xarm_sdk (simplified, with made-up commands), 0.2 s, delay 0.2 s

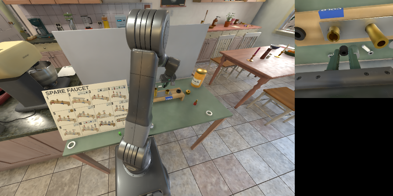R 495 -308 159, 32 1 -95, -1 100 0, 21. Base. Head -14 46. Camera -91 -21 662, 68 -16 -72, -24 -97 0
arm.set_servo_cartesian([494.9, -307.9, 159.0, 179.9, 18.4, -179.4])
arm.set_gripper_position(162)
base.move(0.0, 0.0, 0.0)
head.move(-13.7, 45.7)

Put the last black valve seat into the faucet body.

arm.set_servo_cartesian([472.3, -333.8, 157.6, 180.1, 18.1, -179.3])
arm.set_gripper_position(3)
base.move(-0.1, 0.0, 0.0)
